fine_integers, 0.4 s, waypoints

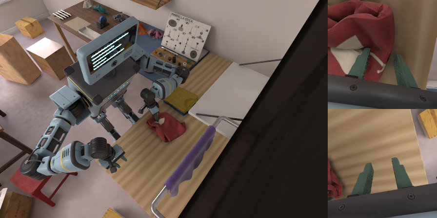R 466 -291 943, 17 17 -97, -17 -97 -20, 36. L 362 92 810, 18 1 -98, -92 37 -16, 45. Base. Camera 862 -385 1854, -38 44 -81, 79 61 -4
46623,-29105,94325,-29342,2779,-2249,3559,36210,9229,80974,-16825,24692,-1405,4493,0,0,0

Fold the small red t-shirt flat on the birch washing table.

46622,-29110,94326,-29341,2781,-2249,3559,35898,9448,88177,-14107,26664,-940,4494,10,-1,0
